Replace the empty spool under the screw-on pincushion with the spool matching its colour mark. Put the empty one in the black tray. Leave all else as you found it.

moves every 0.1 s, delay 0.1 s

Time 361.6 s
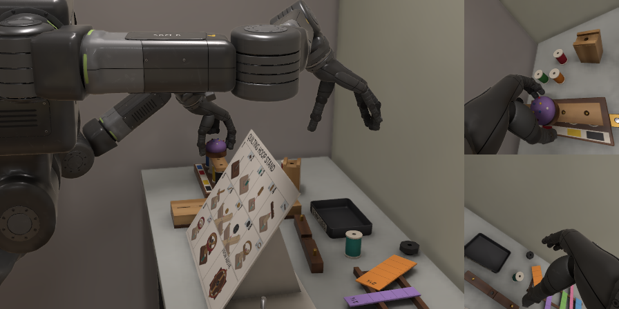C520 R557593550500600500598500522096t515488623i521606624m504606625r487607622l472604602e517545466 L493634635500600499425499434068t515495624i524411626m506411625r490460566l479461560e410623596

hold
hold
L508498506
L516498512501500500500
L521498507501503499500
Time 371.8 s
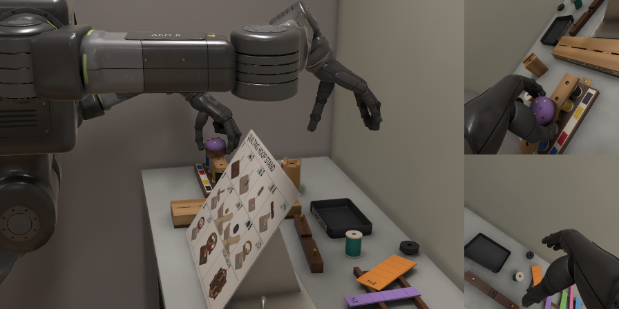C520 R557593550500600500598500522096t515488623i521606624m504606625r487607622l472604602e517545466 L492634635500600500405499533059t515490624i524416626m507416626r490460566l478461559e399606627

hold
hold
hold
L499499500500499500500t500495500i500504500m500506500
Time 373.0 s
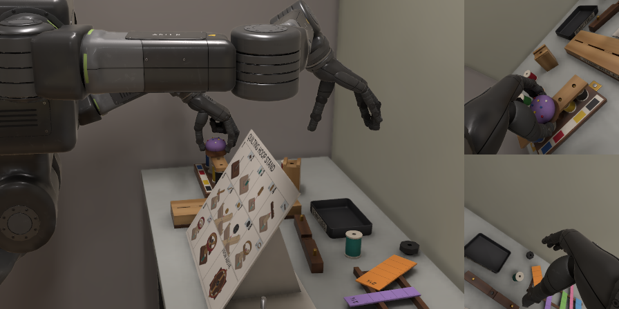C520 R557592550500600500598500522096t515488623i521606624m504606625r487607622l472604602e517545466 L492633635500600500400500493047t514483625i524421626m506421625r490460566l478461559e397611620

L500498498501444500500t502480495r500500497l501499497
L500498498501443500500t502479496i499513498m500512498r500500497
L500498497500444500500m500511498r500500497l501500498
L501498497500444500500r500500497l500500498
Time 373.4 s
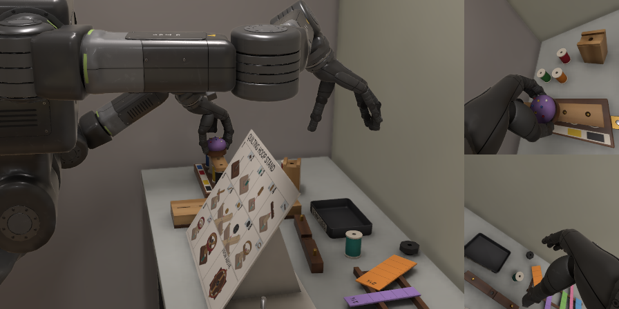C520 R557593550500600500598500522096t515488623i521606624m504606625r487607622l472604602e517545466 L492633635500600500436500423044t515482624i524423625m506423625r490460562l479460556e408621602

L501499497500444501500r500500497l500500498
L501498498501444501500
L501498498501448501500r500499497l500499498e554492471
L501496498501466501500e539492477
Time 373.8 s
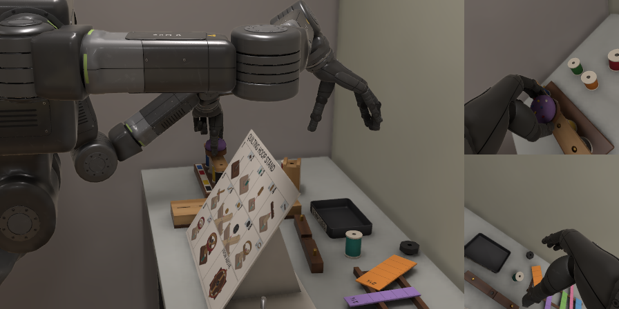C520 R557593550500600500598500522096t515488623i521606624m504606625r487607622l472604602e517545467 L492633635501600500509500400044t515482624i525423625m506423625r490460559l479460554e428623588

L500496498500486501500
L500496498i498512498r500499499l500499499
hold
hold
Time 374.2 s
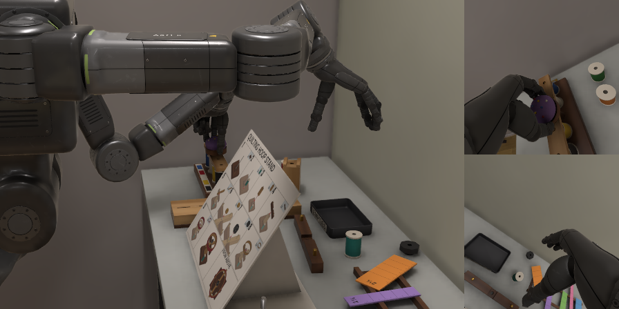C520 R557593550500600500598500522096t515488623i521606624m504606625r487607622l472604602e517545466 L492633634500600500539500408044t515482624i524423625m506423625r490459557l478459552e438621582

Lt501479495r499499499l500500499
hold
L499492499e505499495
L499482499e513496488
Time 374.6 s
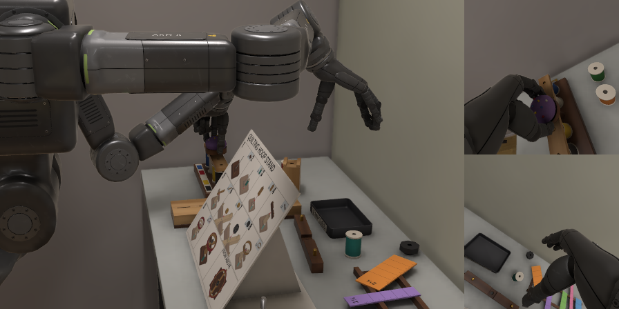C520 R557593550500600500598500522096t515488623i521606624m504606625r487607622l472604602e517545466 L493632634500600500539500408044t515482624i524423625m506423625r490458556l478458551e438621582

L497476499500502499500e514495487
L494479499500505500500e505498493
L489487500501510500500e492503503
L486493501501514500500e480508508
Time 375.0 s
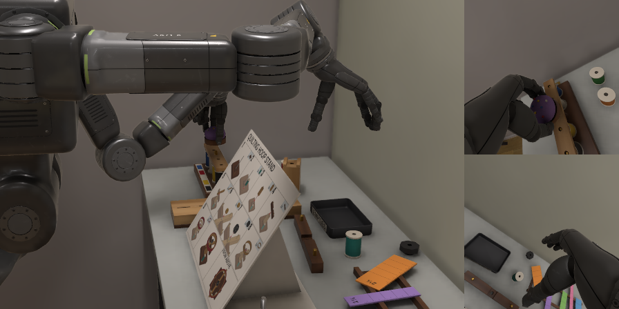C520 R558593550500600500598500522096t515488623i521606624m504606625r487607622l472604602e517545466 L492625634500600500535500406044t515482624i524423625m506423625r490458556l478458551e442620578

L483497501500518500500e474509508
L483499500499519500500e472508506
L482500500500519500500e468508509
L482500500500519500500e466507512
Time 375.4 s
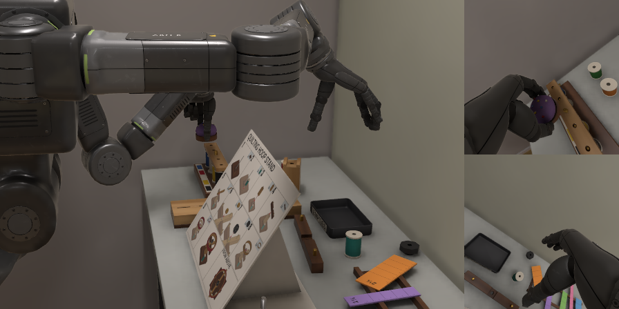C520 R557592550500600500598500522096t515488623i521606624m504606625r487607622l472604602e517545466 L486624634500600500513500401044t515482624i524423625m506423625r490458556l478458551e433623581

L481500501500519500500e466505511
L482499501500519500500
L482500500500519500500
L482500500500518500500e465501509
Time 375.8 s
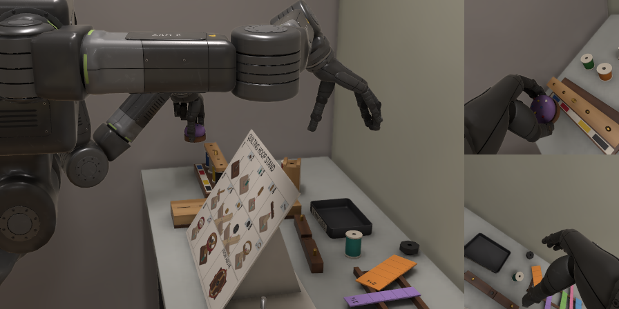C520 R557593550500600500598500522096t515488623i521606624m504606625r487607622l472604602e517545466 L478624635500600500485500401044t515482624i524423625m506423625r490458556l478458551e419625585

L482500500500518500500e460498516
L483501500500519500500e459495518
L485503500500519500500e462495512
L487504500500518500500
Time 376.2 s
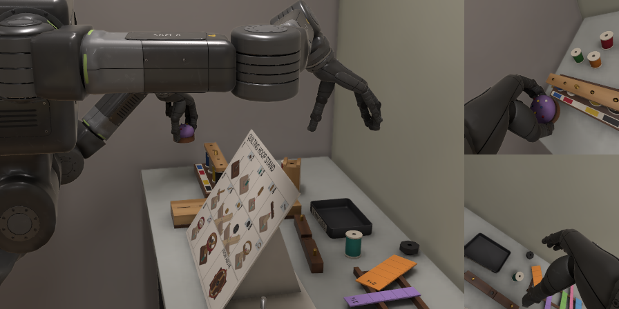C520 R557593550500600500598500522096t515488623i521606624m504606625r487607622l472604602e517545466 L471625635500600500459500409044t515482624i524423625m506423625r490458556l478458551e403624590

L489509500500514500500
L490516499500507500500e471494495
L492526499e469492496
L496533499500500499500e473493494
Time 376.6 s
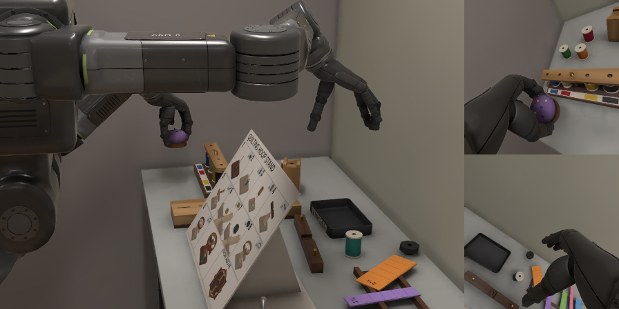C520 R557592550500600500598500522096t515488623i521606624m504606625r487607622l472604602e517545466 L467629635500600500442500418044t515482624i524423625m506423625r490458556l478458551e391622590

L499539499e477494495
L500539499e480493500
L500534500e486494500
L500526500
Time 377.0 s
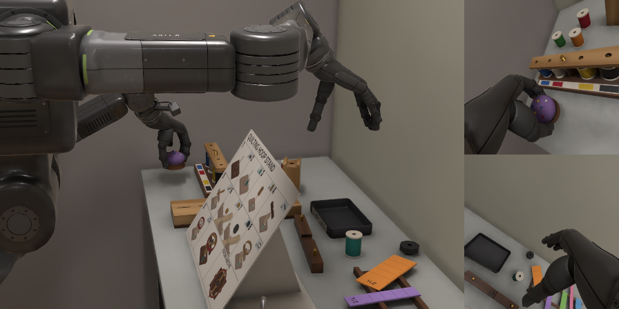C520 R557593550500600500598500522096t515488623i521606624m504606625r487607622l472604602e517545466 L466645635500600500442500418044t515482624i524423625m506423625r490458556l478458551e380619589

L500517499
L500511499
L500506499
L500502499
